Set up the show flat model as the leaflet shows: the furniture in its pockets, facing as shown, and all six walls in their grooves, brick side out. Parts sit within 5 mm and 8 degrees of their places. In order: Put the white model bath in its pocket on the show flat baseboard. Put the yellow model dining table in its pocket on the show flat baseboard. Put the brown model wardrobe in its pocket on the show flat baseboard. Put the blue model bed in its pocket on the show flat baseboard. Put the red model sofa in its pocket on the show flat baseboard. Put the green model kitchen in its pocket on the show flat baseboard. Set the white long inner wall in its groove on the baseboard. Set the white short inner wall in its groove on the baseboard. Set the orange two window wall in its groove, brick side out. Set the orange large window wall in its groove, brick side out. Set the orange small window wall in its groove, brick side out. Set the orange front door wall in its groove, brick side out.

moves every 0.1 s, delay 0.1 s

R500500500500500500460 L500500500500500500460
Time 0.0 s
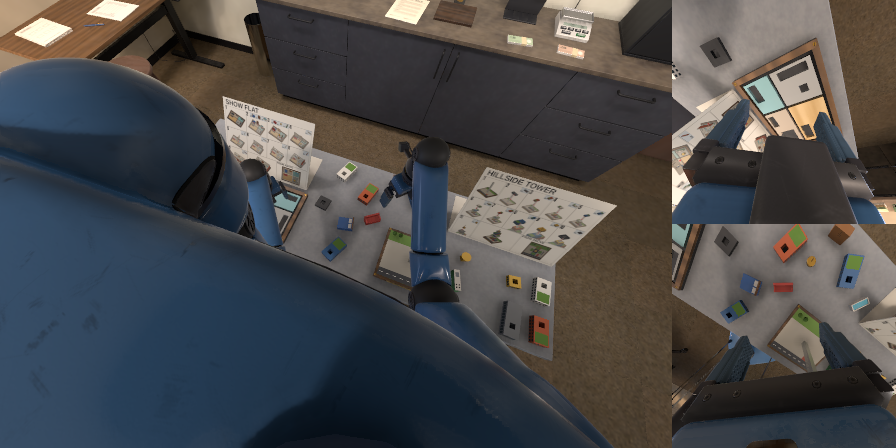C567 R547664345492599511591502542094e551634263 L442695357499599514415507448094e463650272 E535566

R506499494501502499500 L506495502501502500460
R515498486502505498500 L514488505503504499460
R525498476503508497500 L524480508506507499500
R534498468504511495500 L533473511509509499460
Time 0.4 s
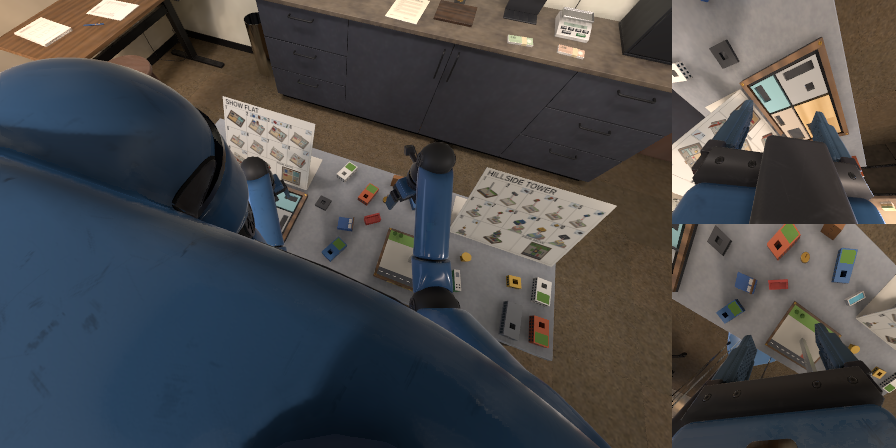C567 R554664339496599514593499536068e553638257 L448690359501598519412510454070e463650271 E535566

R539498463505513495500 L538468513510511500472
R541497461505514495500 L539467514510511500500
R541497462506514495500 L539467515510511500500
R540497463506514495500 L539467516510511500500
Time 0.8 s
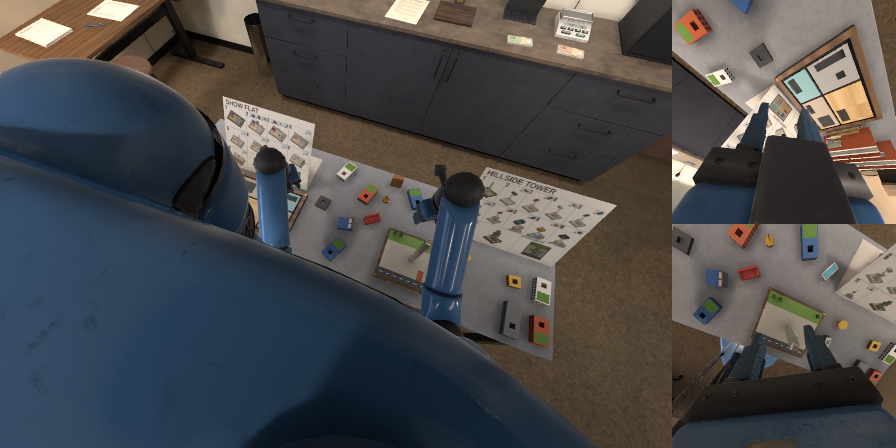C567 R569662325506597522598490518054e554644245 L462678365504595532406515468042e462650271 E535566

R540497463506514495500 L539467515510511500500
R541497462507513495500 L538468514510511500500
R541497462508513496500 L532473512509509501500
R541497462508513496500 L524479509507507501500
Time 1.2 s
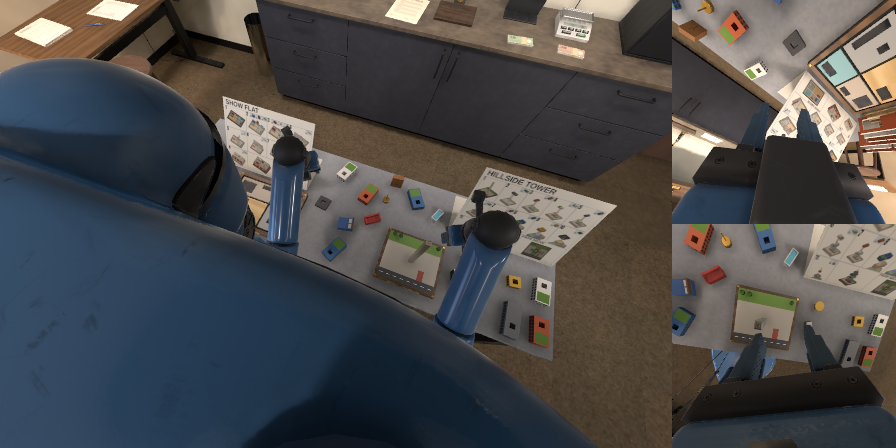C567 R586661307517594530598483496054e555648228 L479663371510589544402517487042e462650275 E535566

R540497462508513496500 L514488505504504500500
R539497463508513497500 L505495502
R533497469507511497500
R525498477506508498500
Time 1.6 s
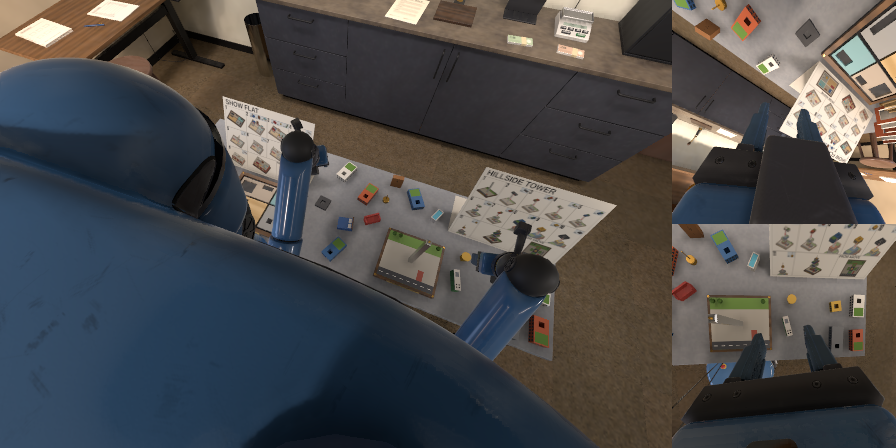C567 R605660290529588537594481473054e549650212 L485659373511587548402517492042e463650278 E535566

R515499487503504499500
R507499495501502499500
hold
hold
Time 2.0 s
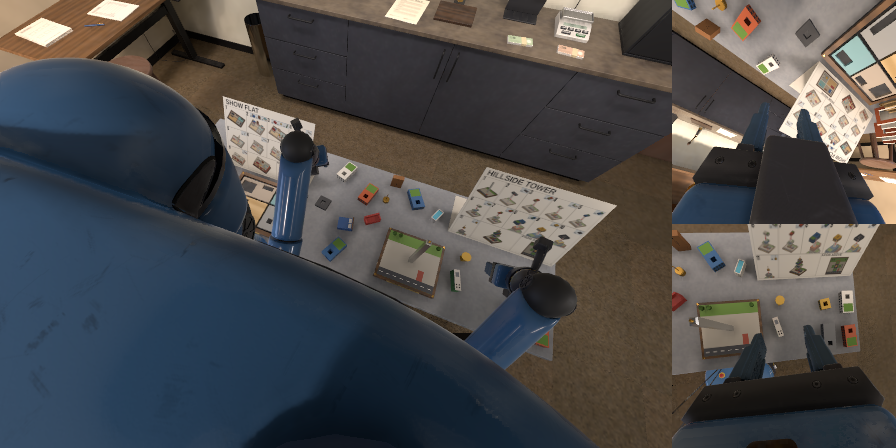C567 R609659286531587539593481469054e548650210 L485659373511587548402517492042e463650278 E535566

hold
R499501500 L500501500501500500500
R499505500e500505499 L500504500e500505499
R500510500e500510500 L500509500e500510501
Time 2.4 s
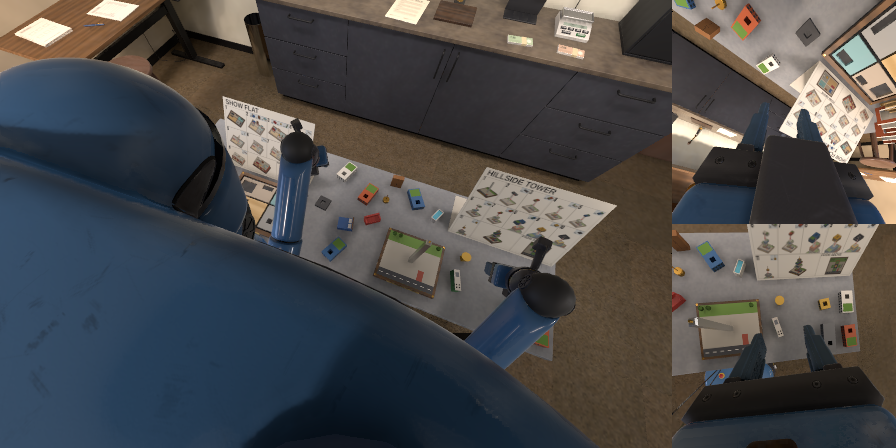C567 R609660286531587539593480469054e548649210 L485659373511587549402517492042e463649277 E535566

R500514500e500515500 L500514500e500515501
R500518500e500518500 L500518500e500518500
R500522500e499520499 L500522500e500520499
R500525500e498520498 L500525500e499520498
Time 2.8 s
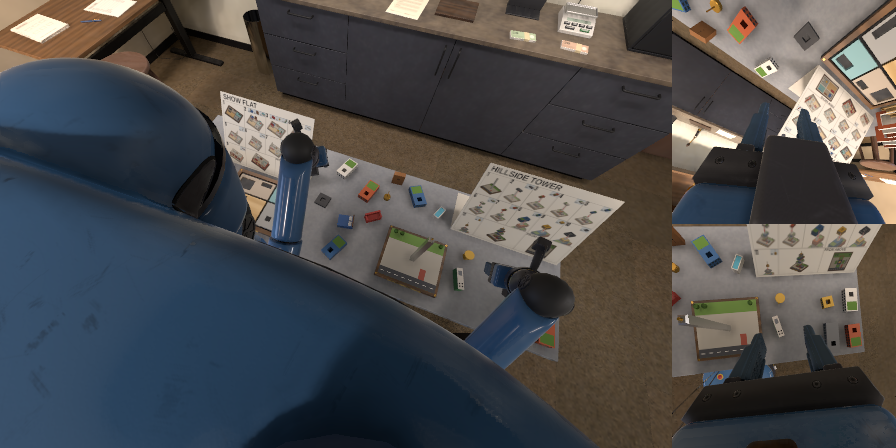C567 R609660286531587539593480469054e547649209 L484660373511587549402517492042e462650277 E535566

R500523500e499520498 L500523500e500520499
R500521499e499520499 L500521499e500520500
R500520500e500520500 L500520500e500520500
R500519500e500520500 L500519500e500520501
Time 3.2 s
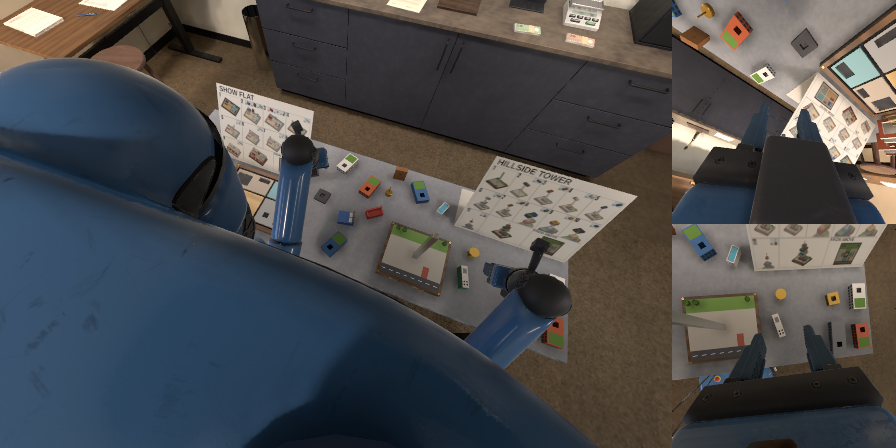C567 R609661286531587539593480469054e547648209 L485661373511586549402517493042e462648276 E535566

R500519500e500520500 L500519500e500520501
R500520500e500520500 L500521500e500520500
R500519500e500520500 L500520500e500520501
R500518500e500520500 L500518499e500520501
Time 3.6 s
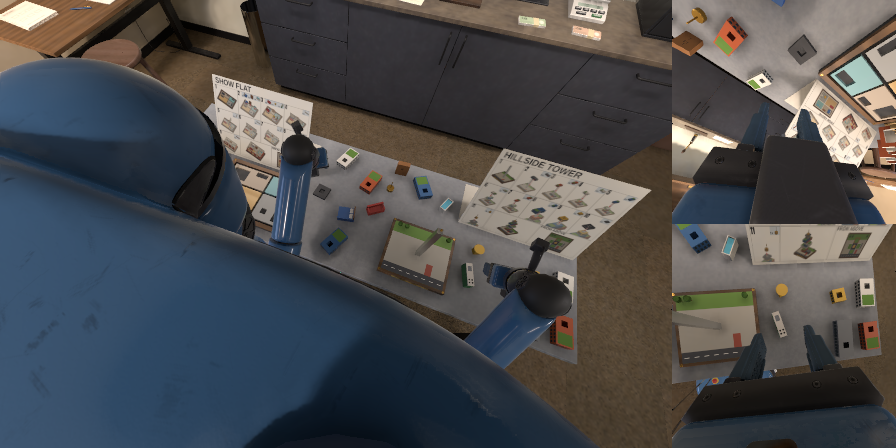C567 R609661286531587539593480469054e547648209 L485661373511586549402517493042e462648276 E535566

R500520500e500520500 L500519499e500520501
R500520500e500520500 L500519500e500520501
R500520500e500520500 L500520500e500520501
R500520500e500520499 L500521500e500520500
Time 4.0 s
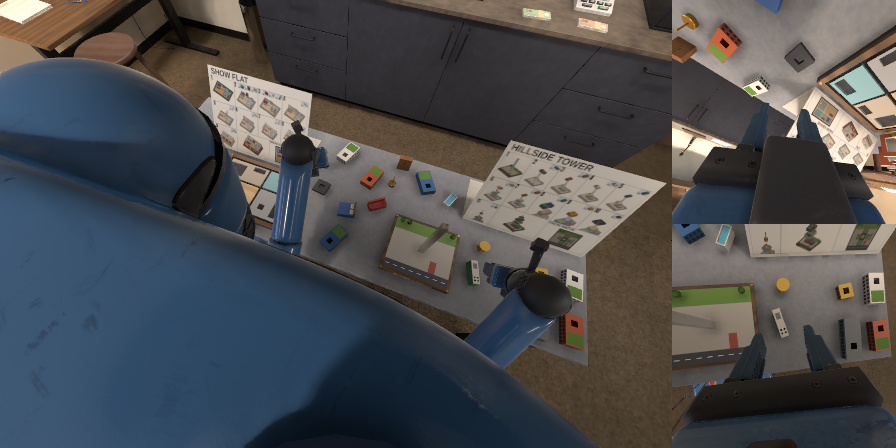C567 R609661286531587539593480469054e547648209 L485661373511586549402517493042e462648276 E535566

R500519500e500520500 L500520500e500520501
R500519499e500520500 L500519500e500520501
R500519500e500520500 L500518500e500520501
R499520500e500520500 L500520500e500520501
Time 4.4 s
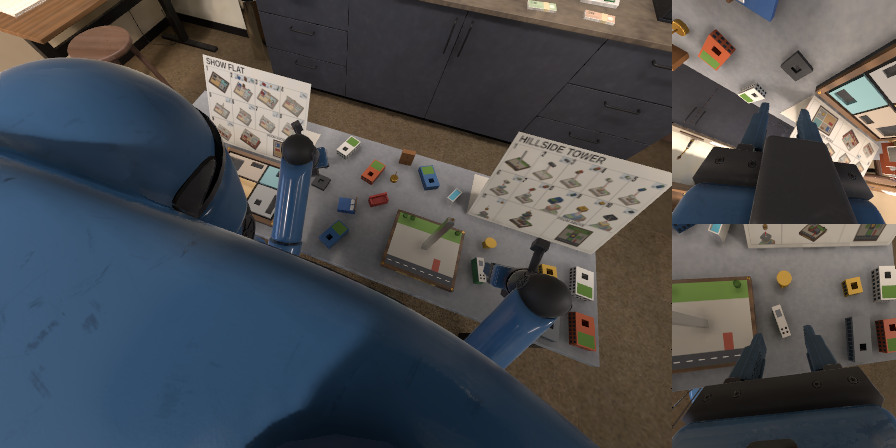C567 R609661286531587539593480469054e547648209 L485661373511586549402517493042e462648276 E535566

R500520500e500520500 L500520500e500520500
R500519500e500520500 L500520500e500520501
R500519500e500520500 L500519500e500520501
R500520500e500520500 L500519500e500520501
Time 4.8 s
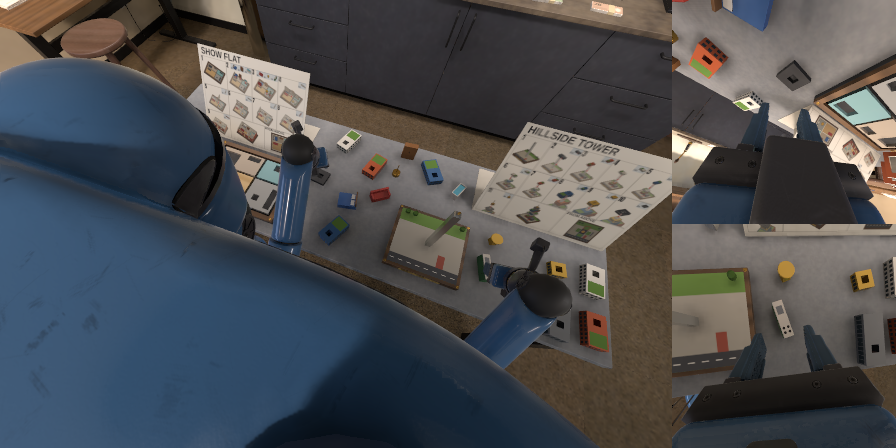C567 R609661286531587539593480469054e547648209 L485661373511586549402517493042e462648277 E535566

R500518500e500520501 L500518499e500520502
R500513500e502520503 L500514499e501520504
R500508500e502514502 L500508500e501514504
R500504500e500506500 L500503501e500506502
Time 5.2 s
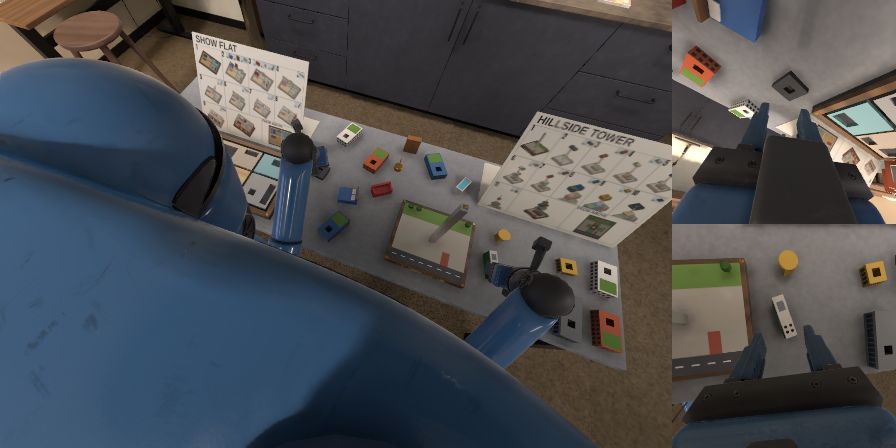C567 R609659286531587539593480469054e548650210 L485659373511586549402517492042e463650277 E535566

hold
hold
hold
hold
